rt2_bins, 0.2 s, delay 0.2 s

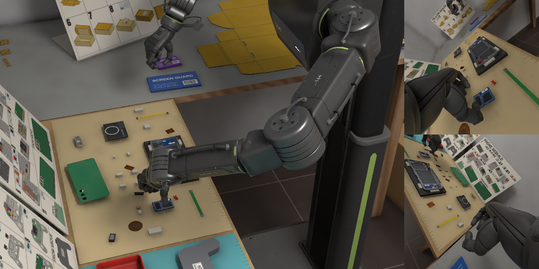R 389 -268 128, 0 0 -100, 93 36 0, 7, tips 15 25 91, 15 54 91, 6 36 62, -8 34 55, -18 33 50. L 509 162 39, 0 0 -100, -11 99 0, 22, tips 14 -16 91, 13 -64 91, 5 -37 62, -8 -34 55, -18 -33 50. Base. Camera 749 1248 1084, -24 -75 -61, -95 31 0

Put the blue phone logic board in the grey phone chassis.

0 128 128 128 128 128 128 232 128 128 128 128 128 128 128 128 128 128 128 128 128 128 128 128 128 128 128 128 128 185 128 128 128 128 128 128 128 128 128 128 128 128 128 128 128 128 128 128
